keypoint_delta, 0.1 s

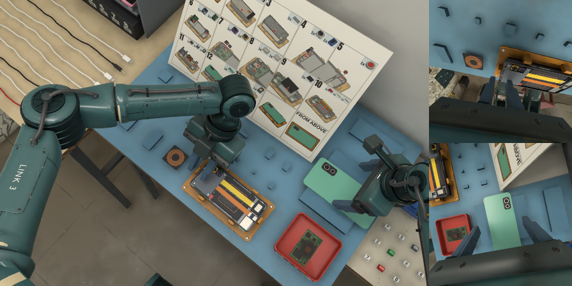R 285 786 197, -26 94 22, 63 0 78, 90. L -27 807 236, -33 86 -39, 77 0 -64, 23. Base. Camera 861, 1 94 34, 100 -1 0

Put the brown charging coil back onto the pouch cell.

R500500500 L470500524524500480476500520 B500500500
